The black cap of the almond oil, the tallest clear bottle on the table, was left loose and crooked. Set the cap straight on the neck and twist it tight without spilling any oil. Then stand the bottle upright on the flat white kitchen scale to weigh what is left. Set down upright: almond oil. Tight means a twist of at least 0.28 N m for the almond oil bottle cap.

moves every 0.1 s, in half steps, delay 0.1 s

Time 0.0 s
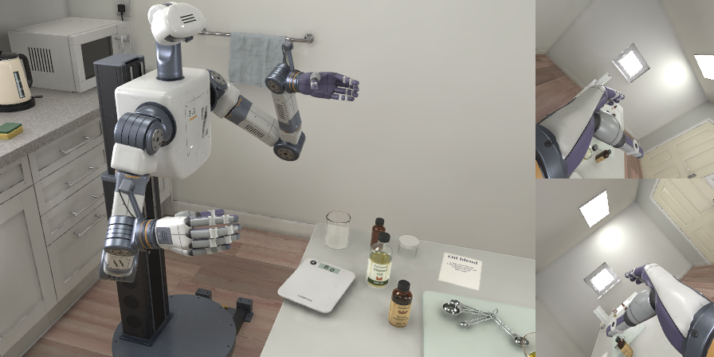C527 R480629465593495535531465412096t515488623i521606624m504606625r487607622l472604602e404699523 L545594581522496402402504478096t515512623i521394624m504394625r487393622l472396602e520669663

hold
B500501496
B500504486
B500509472
B500514458
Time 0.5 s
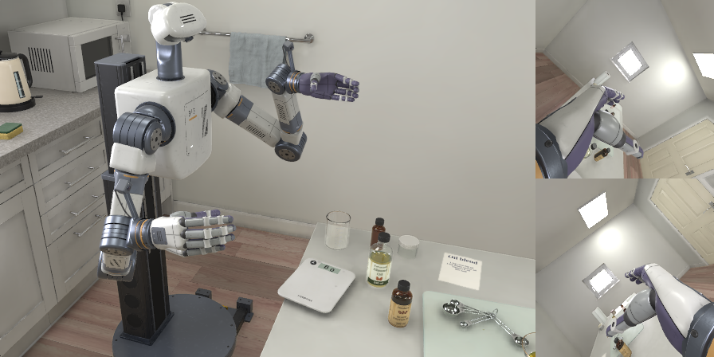C527 R476629464594495532529465411096t515488623i521606624m504606625r487607622l472604602e403699524 L544594579519497402402504481096t515512623i521394624m504394625r487393622l472396602e521669662

B499517447
B498519438
B498521432
B497522427
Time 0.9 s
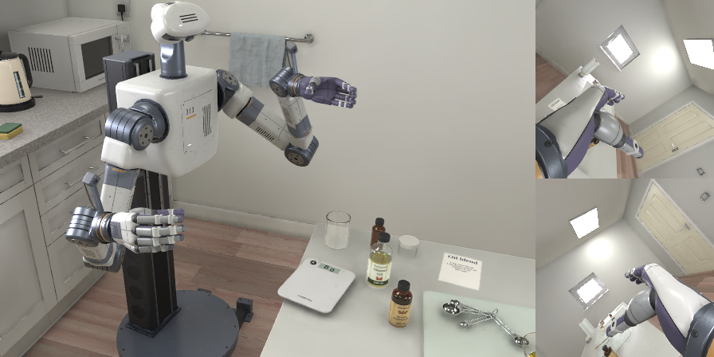C527 R453629464599495516513465407096t515488623i521606624m504606625r487607622l472604602e392699534 L539594566502496400400504498096t515512623i521394624m504394625r487393622l472396602e530669653

B495521427
B494520429
B494518435
B494515443
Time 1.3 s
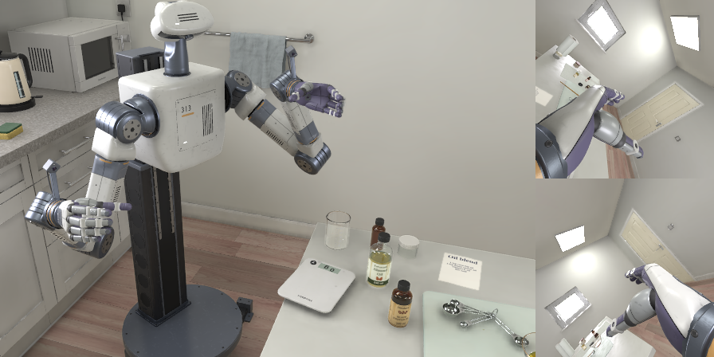C527 R422629470600495494493465407096t515488623i521606624m504606625r487607622l472604602e378699551 L528594550480496402402504520096t515512623i521394624m504394625r487393622l472396602e538669637

B494511453
B495508465
B498505479
B499502492
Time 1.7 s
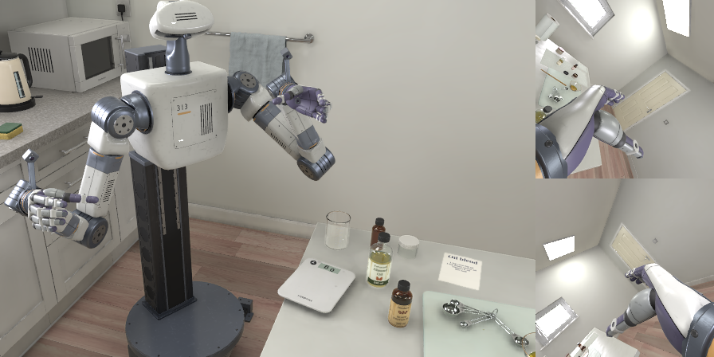C527 R402629476598495481480465408096t515488623i521606624m504606625r487607622l472604602e369699565 L518594542467496405405504532096t515512623i521394624m504394625r487393622l472396602e540669625

hold
hold
hold
hold
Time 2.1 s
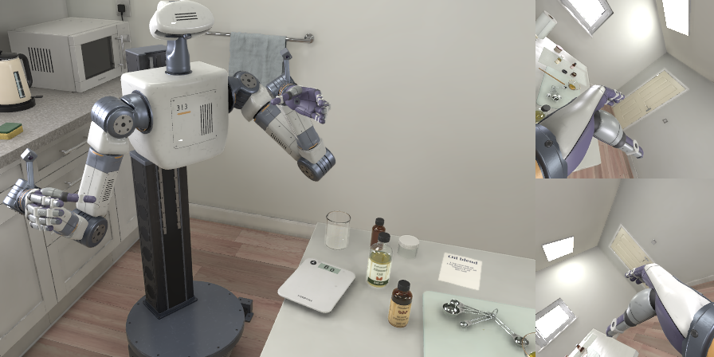C527 R402629476598495481480465408096t515488623i521606624m504606625r487607622l472604602e368699566 L518594542467496406406504533096t515512623i521394624m504394625r487393622l472396602e540669624

hold
hold
Li501500500r500511501l500502501
Li502500500m501500500r500542494l502524507
Lm502500500r502564467l506554496
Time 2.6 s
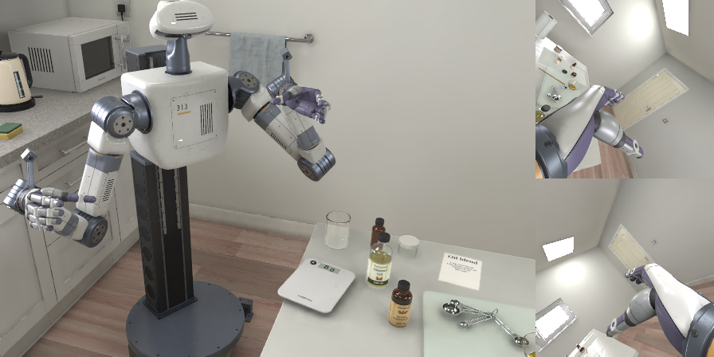C527 R402629476598495481480465408096t515488623i521606624m504606625r487607622l472604602e369699566 L518594542467496406406504533096t515512623i522395624m504394625r487400622l472397603e540669624

Li502500500r503552448l507562468
Lr502525456l504539454
Ll502512462
hold
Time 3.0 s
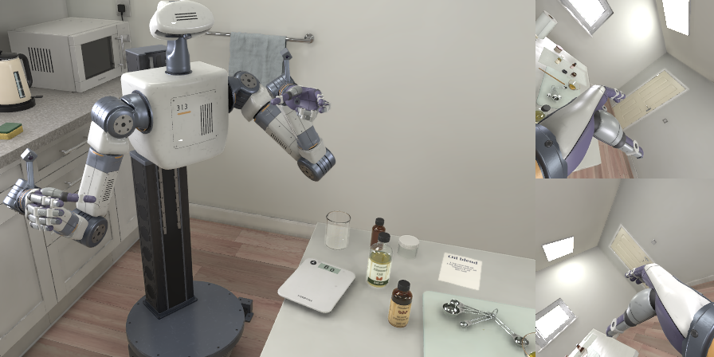C527 R402629476598495481480465408096t515488623i521606624m504606625r487607622l472604602e369699566 L518594542467496406406504533096t515512623i524395624m506394625r490460573l478462570e540669624

Lt500499500i500501500m500501500r500499495l501499494
R515504504500498502500 L506506499504500499500t500488501i500515501m500512500l500500498
R538510510503496504500 L514514498510498498500
R568518517503492508500 L524524496520496497500t500485501i500513500m500512500
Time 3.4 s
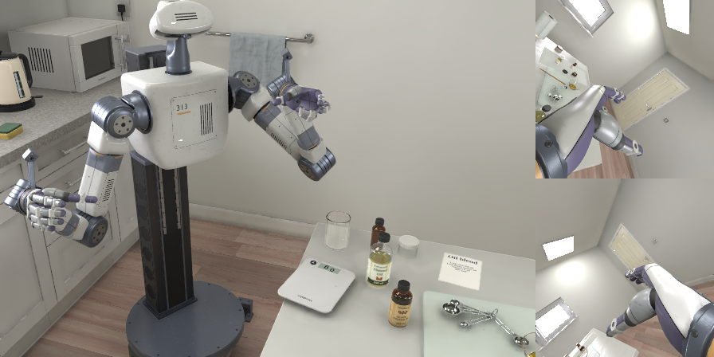C527 R404629477598496481481465408096t515488623i521606624m504606625r487607622l472604602e369699566 L519595541467498406406504533089t515506624i524404626m506400625r490460567l479461560e541669625

R593524521504488510500 L533534492526494498500t500487500i500511500m500512500
R608530524506484511500 L539538491530494497500t500493500i500505500m500512500
R612530525506484511500e527508502 L539540489532494497500t500494500i500505500m500505500
R614530525506486513500e532508497 L539540489534494496500t500499500i499500500
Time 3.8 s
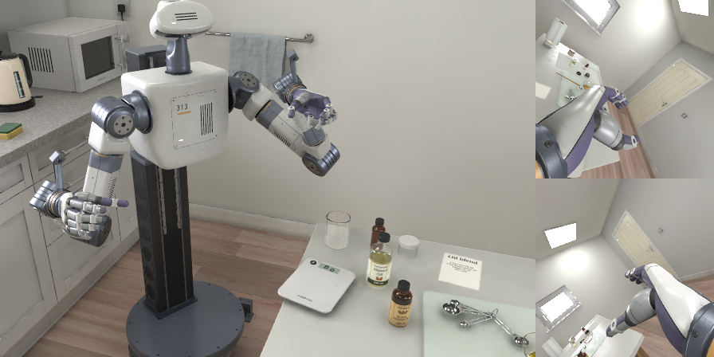C527 R422635481599502490491468406096t515488623i521606624m504606625r487607622l472604602e371700568 L526602540471515406404500530062t515492624i524415625m506415625r490460567l478461560e544666627

R612530525506486513500e534506494 L539540489532494495500t500490500i500505500m500503500r500500498l501500499
R612530525504486513500e535506490 L539540491532494495500t500499500i500501500m500501500r500500499l501500500
R612530525504484511500e515500483 L539540491532494497500t500489499i500506500m500506499r500500498l500500499
R612530525506484511500e508498476 L539542489532492497500t500502500i500499500m501501500r500500501l500500501
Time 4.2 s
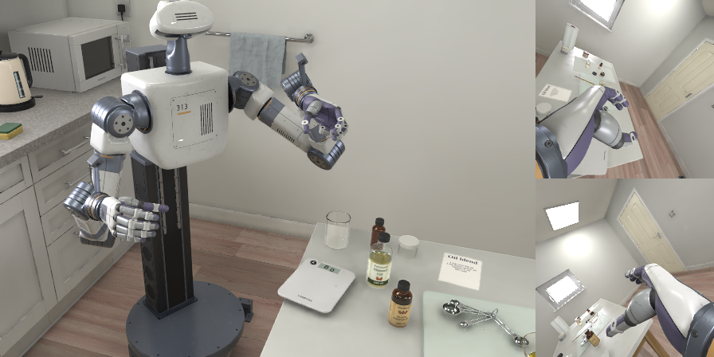C527 R445641487599511500503471404096t515488623i521606624m504606625r487607622l472604602e378702567 L533611538475537410403497525054t515487624i524418625m506417625r490460566l479461559e548661629

R610530526506486513500 L538540487532492495500
R612530525506486513500 L538542487532494495500r500500501
R614530525504486513500e540498471 L539542489532494497500m500499500
R614530525504486511500e535494466 L539542489532494497500
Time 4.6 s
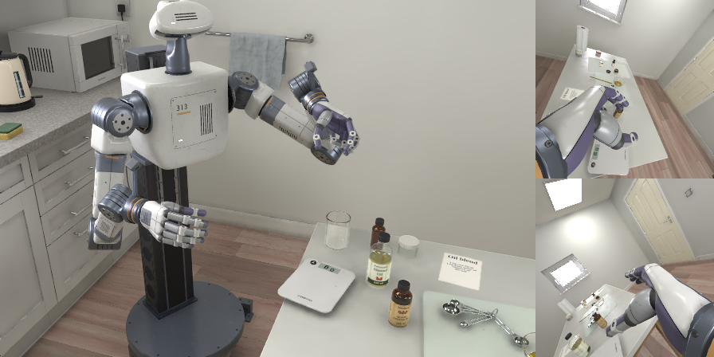C527 R467647492598519511515476404096t515488623i521606624m504606625r487607622l472604602e383702562 L541620536481556419402495520055t515488624i524418625m507418625r490460566l479461560e551656628

R612530525506486511500e539494465 L538540487532494497500
R612532525506486513500e537490457 L538540487534494494500
R612532523506486513500 L538542487532494495500
R612530525506484513500e545484456 L538542487532492495500
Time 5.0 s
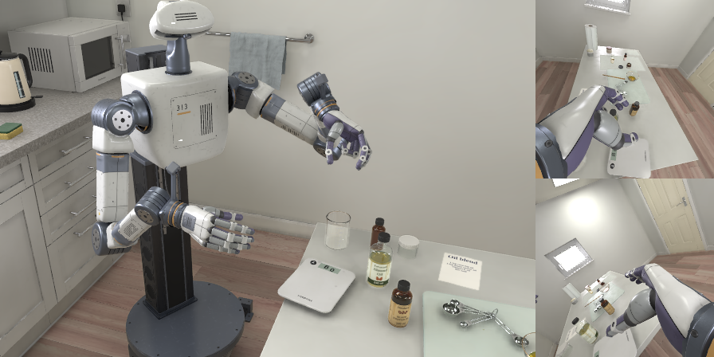C527 R490654498594526521527481406096t515488623i521606624m504606625r487607622l472604602e391700555 L549629534486573433401494515056t515488624i524418625m507417625r490460566l479461560e552652626

R612530525506484511500e551482457 L538542487532492497500
R614530525504486511500e548476449 L538542487532494497500
R614532523506486511500e555474452 L538544485532494497500
R614530525506486513500e556468448 L538544485532494495500
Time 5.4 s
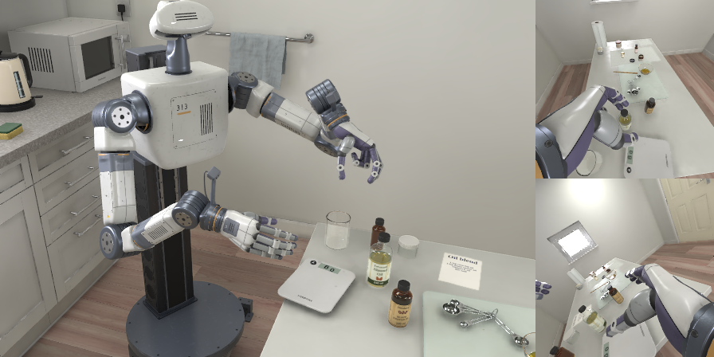C527 R512660503589533532538487408096t515488623i521606624m504606625r487607622l472604602e400697546 L557638532490586450401494509056t515488624i524418625m507417625r490460566l479461560e552647623

R614530525506486513500e560462449 L538544485532494495500
R612530525504486511500e560454447 L540542485532494495500
R614530525506486511500e564448446 L540544485532492497500
R608538526506486511500e560442447 L538544485530492495500
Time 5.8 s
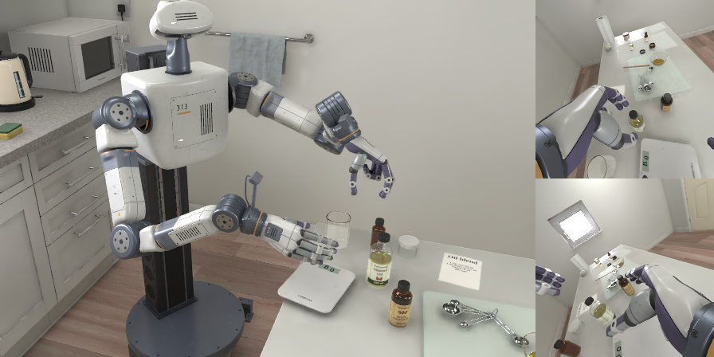C527 R535666509582538542548494412096t515488623i521606624m504606625r487607622l472604602e412689536 L565647530495595470400496503056t515488624i524418625m507417625r490460566l479461560e551643618

R604550527506488511500e558438449 L538544485532494495500
R585562524503492508500e550452471 L536540488530494495500
R560566520503496504500e541480501 L531536491526494496500
R539560516 L525528492520496497500
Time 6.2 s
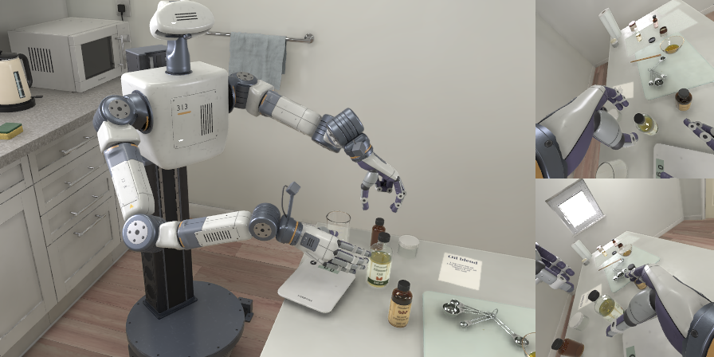C527 R554677514576542549554500416096t515488623i521606624m504606625r487607622l472604602e424678527 L573656528499600491400498498056t515488624i524418625m507417625r490460566l479461560e549639611

R524546512500500500500 L517520493514498498500
R514530508 L510510496508498499500
R505518505 L504506499
L502502500
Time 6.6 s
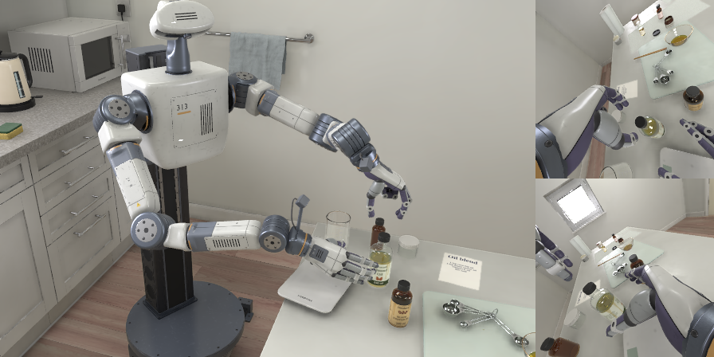C527 R558685516576542550555500416096t515488623i521606624m504606625r487607622l472604602e428678530 L576660528500600500400500496056t515488624i524418625m507417625r490460566l479461560e546637607

R500502500
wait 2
R502500500t500501500i500499500m500499500r500499500l500499500 L500502500t500499500i500501500m500501500
R511504506t500505501i500495501m500495500r500495500l500497502 L502510500t500496500i500502500m500502500l500500499
R524512512t500504501i500494501 L502522500t501485499i500507500m500507499r500500498l500500498
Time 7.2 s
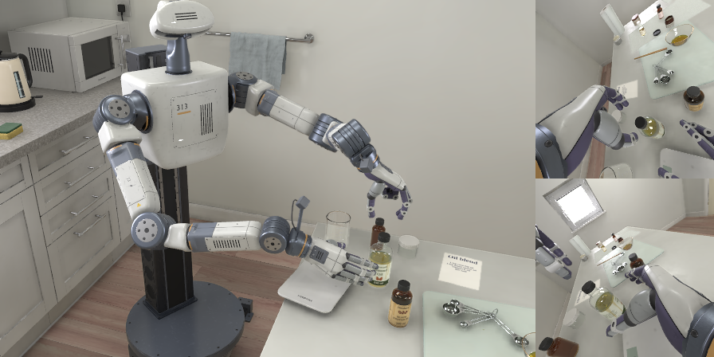C527 R558686516576542550555500416096t515488623i521605624m504606625r487607622l472604602e428679530 L576660528500600500400500496056t515488624i524418625m507418625r490460566l479461560e546637606

R540522522t500507501i500493501m500495500r500495500 L504536499t500495500i500503500m500503500r500500499l500500499
R549526526m500495500r500495500l500498501 L504544499t501483497i499509499m500509498r500500498l501500498
R554530531t500502500i500499500m500499500l500496502 L504548499t499505500i501500500m500500501r500500501l501500501
R552528532t500509501i500496500m500498500r500497500 L502548500i500499500
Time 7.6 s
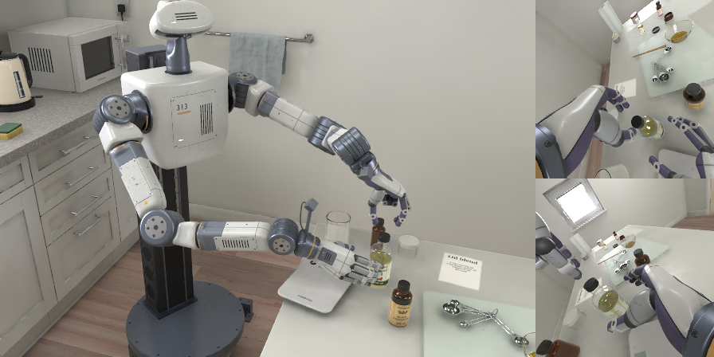C527 R565690520576542550555500416088t515496624i521597626m504600625r488600622l472601604e434677533 L577666527500600500400500496040t516478624i523423625m507423625r490460565l478461558e546640607

R547526528t500501500i500501500l500499501e545478517 L502542498m500497501
R539522524t500509501i500496501m500497500l500499500e538474506 L500536500
R527516518t500497499i500501500m500498500e529478503 L500526500
R518510513e521484504 L500518500
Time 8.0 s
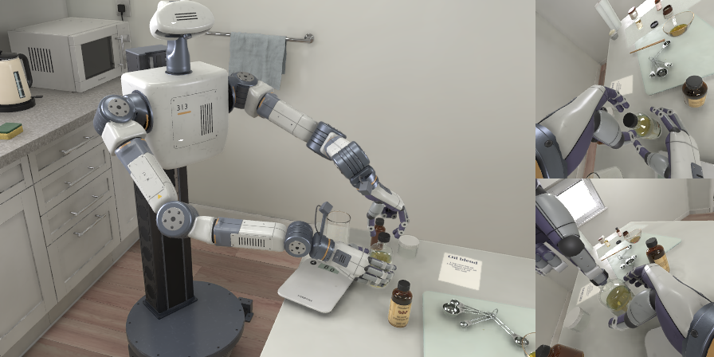C527 R575695526576542550555500416082t515500625i521596626m504598625r488597622l472598606e443673537 L577675527500600500400500496045t514483624i523423625m507423625r490460566l479461559e545644608

R511506506l500502499e512488500 L500510500502500500500
R507502503e508492497
Rt500499500
hold
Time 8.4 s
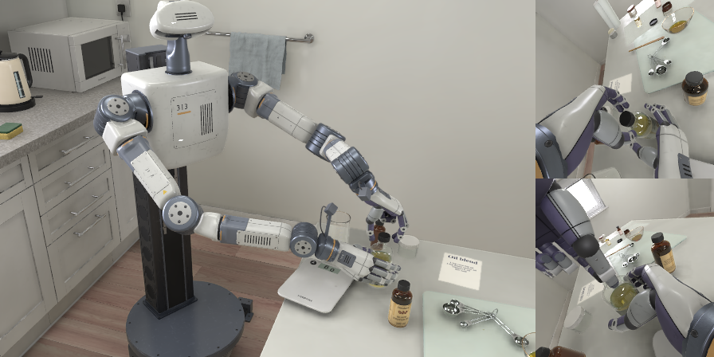C527 R578696528576542550555500416084t515498624i521596626m504597625r488597622l473595607e446670537 L577677527500600500400500496046t514483624i523423625m507423625r490460566l479461560e545645608

hold
hold
Rt500505500i500496500m500495500r500495500l499499501 Lt501495500i500505500m500505500
Re499494494 L498502500
R500500502 Lt500495500i500505500m500505500
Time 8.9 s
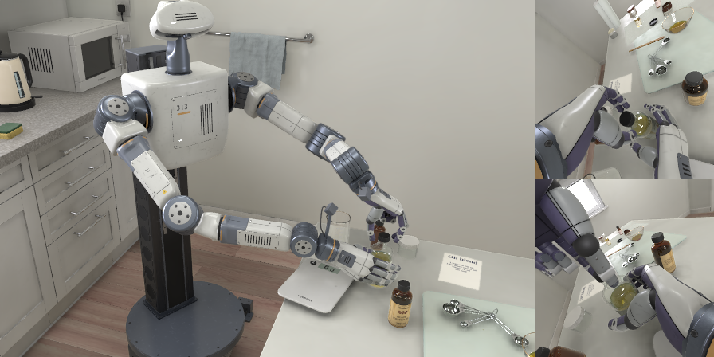C527 R578696528576542550555500416077t515501624i521593626m504593625r488593622l472594607e446670536 L577677527500600500400500496039t515480624i523426625m507426625r490460566l479461560e544645608

Rt500504501m500499500 Lt500496500i500505500m500505500
Rt500501500i500499500m500499500 Lt500497500i500505500m500505500
Lt500497500i500505500m500505500
Rt500499500 Lt500497500i500505500m500505500
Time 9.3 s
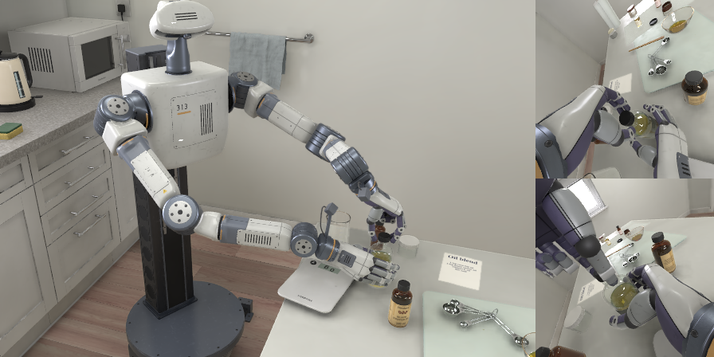C527 R578696528576542550555500416074t515503624i521592626m504592625r488592622l472594608e446670536 L577677527500600500400500496029t515476624i523432625m507432625r490460566l479461560e544645608

Lt500496500i500505500m500505500
Lt500496500i500505500m500505500
Lt500499500i500501500m500501500
Lt500494499i500502499m500503499r500500499l500500499
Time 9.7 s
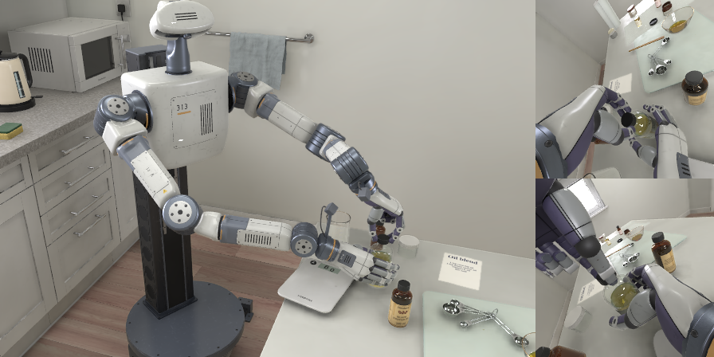C527 R578696528576542550555500416074t515502625i521592626m504591625r488592622l472594608e446670536 L577677527500600500400500496025t515475625i524435626m507435626r490460566l479461560e544645608

Lt501488497i499504498m499504497r500500497l500500497
Lt501487496i499506498m499506497
Lt501486497i499507499m500507498r500500497
Lm500507498r500500497l501499498
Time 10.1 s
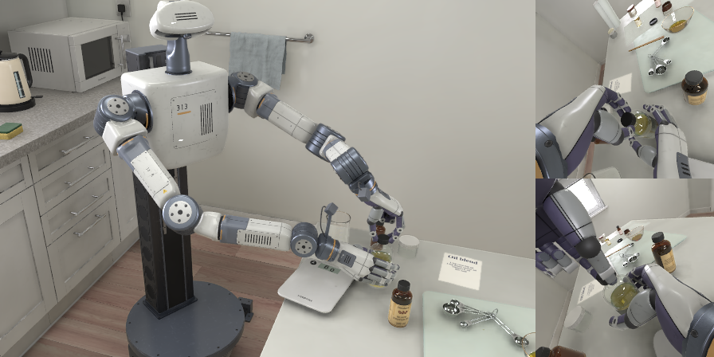C527 R578696528576542550555500416074t515502625i521592626m504591625r488592622l472594608e446670536 L577678527500600501400500496023t515474624i524435625m506436625r490460563l479461557e544645608

Rt500504500i500496500m500495500r500495500l501491502 L500500502t502480494i499511497m500510496l501499498
L500502500t503471490i498515495m499514494r500500497l501499498
Ri500496500m500495500r500495500l500492501 L500504500r500500497l500500498
Rt500503500i500496500m500495500r500495500l500495500 Lt503470489i497515495m499515494l500500498
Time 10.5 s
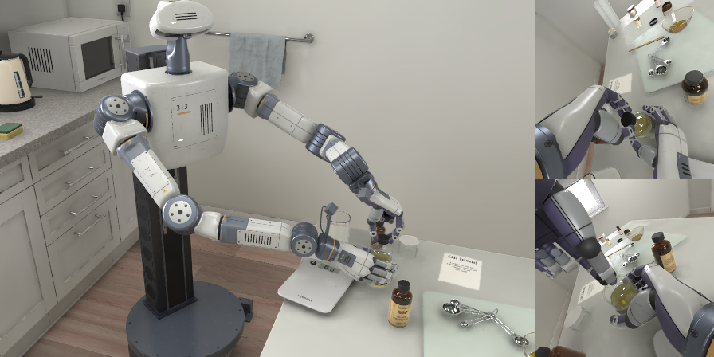C527 R578696528576542550555500416067t515506625i521588626m504587625r488588622l473585609e446670536 L577678527500600500400500496022t515473624i524437625m506437625r490460560l479460554e544646608

Rt500503500i500496500m500495500r500495500l500496500 L500504500m500514494r500499497l500500498
Rt500503500i500496500m500495500r500495500l500496500 L502506500l500499498
Rt500504500i500496500m500495500r500495500l500496500e500492490 L502506500500514502500
R502500500500498500500t500504500i500496500m500495500r500495500l500496500 L500506500500538502500e523504537
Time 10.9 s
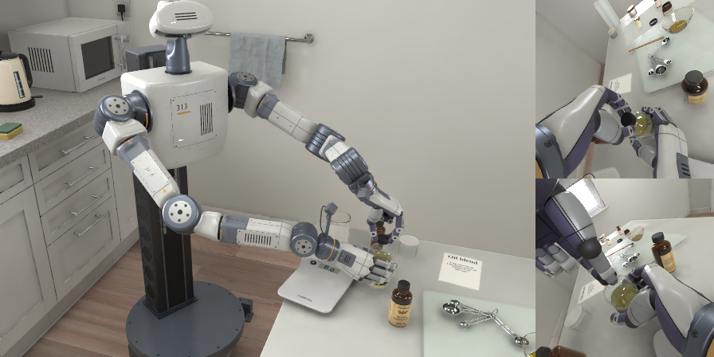C527 R578696528576542550555500416059t515508625i521584626m504582625r488583622l473580609e446670536 L577678527500600500400500497021t515473624i523437625m506437625r490459557l479459552e544646608

R502502500500496500500t500504500i500495500m499500500r500495500l500496500 L500506500500568500500r500499499l500499499
R502502500500494502500t500504500i500495500m500502500r499500500l500496500 L502506502500592500500
R502502500500492502500t500499500i500495500m500502500r500501500l500496500 L500506502500606502500
R502502498500492500500i500494500l500496500 L500506500500610502500t502470489r499499499
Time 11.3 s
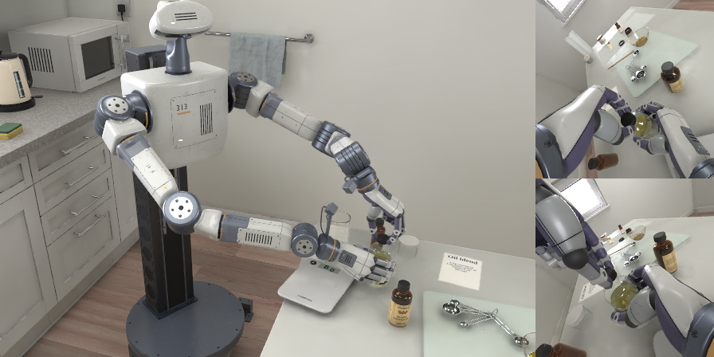C527 R578696528574542552557500418054t515511625i521578626m504581625r487580622l473575609e447667533 L577678528500600501410500544021t516473624i523437625m506437625r490458556l478458551e550647618

R500502500500492500500t500506500i500497500m500498500r500499500l500501500 L500506498498610500500e524496559
R500500500500492500500t501520498i500493499m500495499r500498500 L500506500498610500500
R499502496t501531494i500488497m500492498r500496499e509464480 L502506500498606500500e514484520
R501502494500494502500t502531493i500485496m500492498e507478491 L504504499498606500500
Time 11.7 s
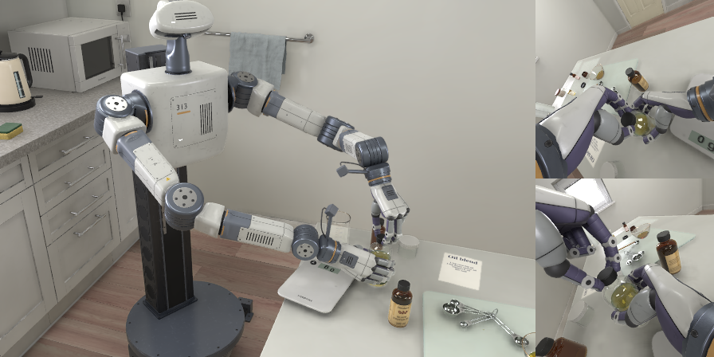C527 R578696529571542556562500421050t515513625i521576626m504579625r487581622l472575609e448659529 L576678528500600501463499593022t515473624i523437625m506437625r490458556l478458551e555646629

R501500494500494502500t502532492i499483496m500490498r500495499l500498500e504494499 L504504499500604500500
R499500496500494500500e501510508 L504504501500604500500
R499500496502494500500l500499500e498520513 L502504502500602502500
R497500496502494500500l500499500e498520513 L502504502500588502500
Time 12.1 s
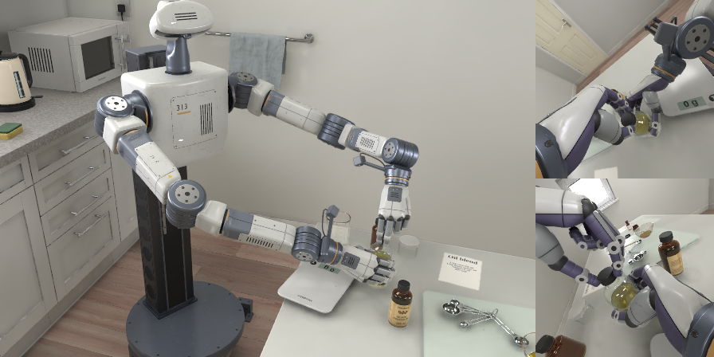C527 R578696528569543558564500424048t516514624i521575625m504578625r487580621l472574609e450657528 L577678527501600500532499595022t516473624i523436626m506437625r490458556l478458551e554642624

R497500496502494500500e499514508 L500504502500572500500
L500504502500544500500
hold
hold
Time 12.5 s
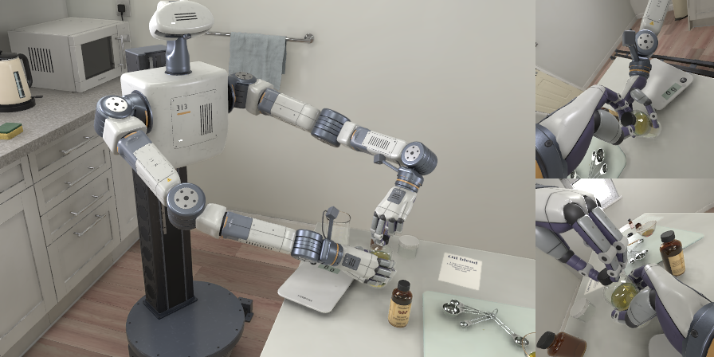C527 R578696528567542561567500426048t516514624i521575625m504578625r487580621l472574609e450660530 L576678527500600500568500574022t515473624i523436625m506437625r490458556l478458551e548633607

hold
hold
L500500500500500500500
hold
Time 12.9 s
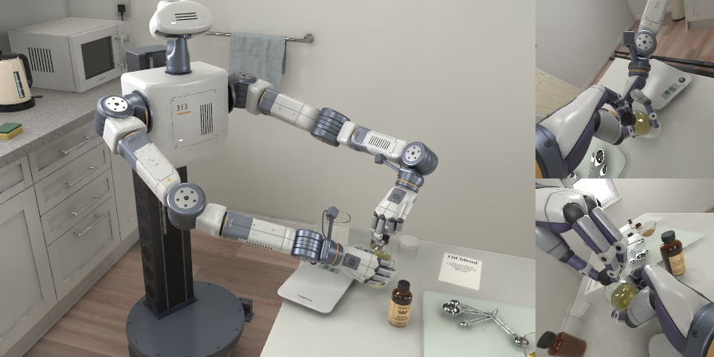C527 R578696528567542561567500426048t516514624i521575625m504578625r487580621l472574609e450660530 L576678527500600500568500573022t515473624i523436625m506437625r490458556l478458551e547632606

hold
hold
Rt500531493r501496500l501499500 L500500500
hold
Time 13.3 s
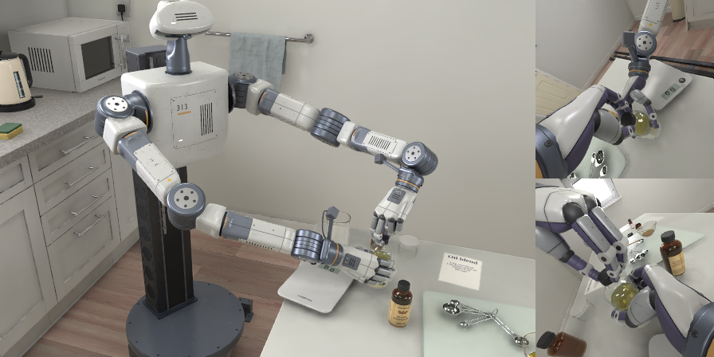C527 R578696528567542560567500426048t516514624i521575625m504578625r487580621l472574609e450660530 L576678527499600500568501573022t515473624i523436625m506437625r490458556l478458551e547633606

hold
hold
hold
Rt502543486i500477495m501488498r501494500 L502500502t501485496i499508498m500507498
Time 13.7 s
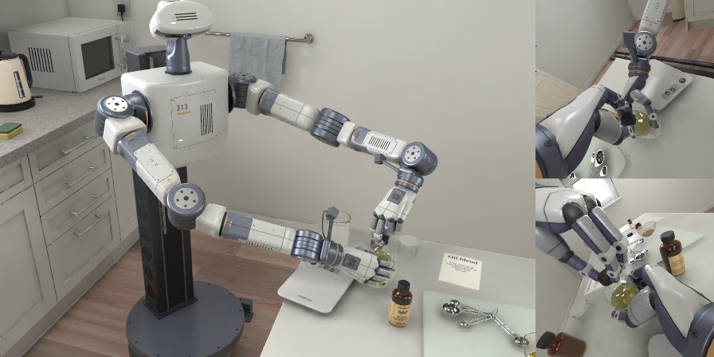C527 R578696528567542560567500426048t516514624i521575625m504578625r487580621l472575609e450660530 L576678527499600500568501573022t515473624i523436625m506437625r490458556l478458551e547633606

Rt502546484i500476494m501487498r501493500l501498500 L505502503t501500500i500501500m500501500
Rt503547483m501487497 Lt500502500i500498500m500498500
Ri499476493r500493499 L505504503502500498500t500504500i500496500m500496500
Lt499509499i499491499m500491499r500501502l500501501
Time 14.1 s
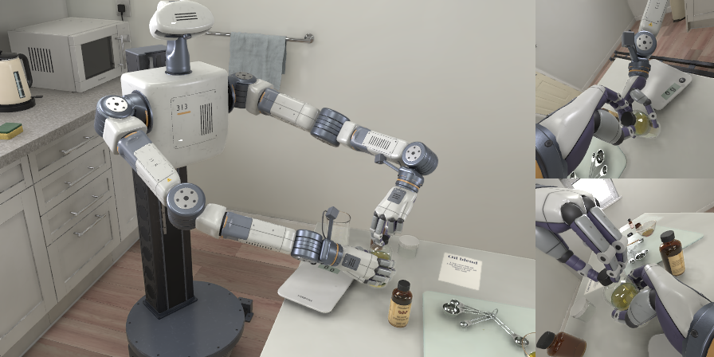C527 R578696528567542560567500426047t516515624i522575625m504578625r488580622l473575609e450660530 L576678527499600500568501573026t516475624i524433626m507434626r490458556l478458551e547632606

Lt499507500i499491499m500491499r500502506l501503503
Lt500503500i500493499m500492499r500500505l500501504
Li500498500m500497500r500501503l500501503
Li501501500m500501500r500500502l500499504
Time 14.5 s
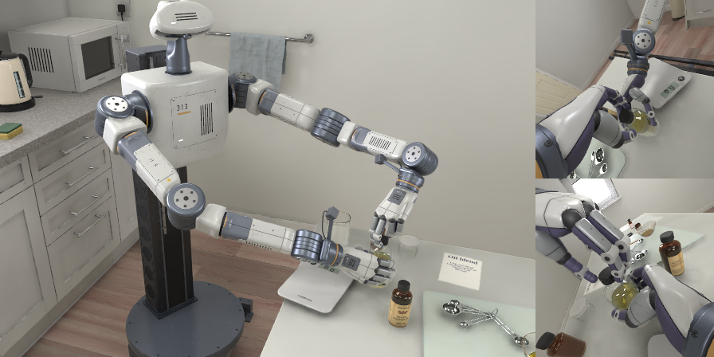C527 R578696528567542560567500426047t516515624i522575625m504578625r487580622l473574609e449660530 L577678528500600500568500573042t515481624i523424625m507424625r490459561l478460554e547633606

Lr500500502l501501504
L500498500500486500500i500502500r500500502l501501504
R500500502500502500500 L500498500500464500500r500500502
R502500502500504500500 L500500502500438500500r500500502
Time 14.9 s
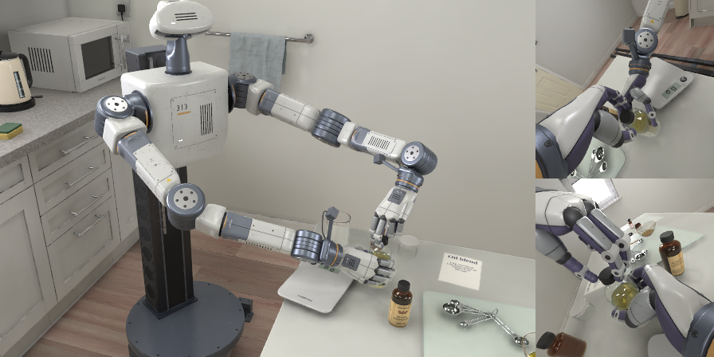C527 R577696528568542560566500425047t516515624i522575625m504578625r487580622l473574609e449660530 L577678527501600501560499580040t515480624i524426625m507426625r490459563l478461559e550636611

R502500500500504500500 L500500502498416500500r500500502
R500500500500504500500 L498500500498402500500
R498500500500506500500 L496500499498398502500e515534564
R499498504e508456478 L496500499498398502500r500500501
